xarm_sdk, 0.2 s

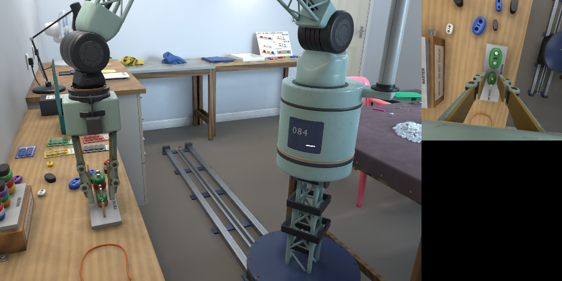R 816 -271 52, 0 -1 -100, -82 57 0, 38. Base. Camera 1313 403 485, -77 -53 -35, -57 82 0
arm.set_servo_cartesian([815.7, -271.5, 52.3, -179.7, -0.2, -124.5])
arm.set_gripper_position(182)
base.move(0.0, 0.0, 0.0)

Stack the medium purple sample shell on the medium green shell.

arm.set_servo_cartesian([815.6, -271.5, 68.3, -179.7, -0.2, -124.5])
base.move(0.0, -0.1, 0.0)
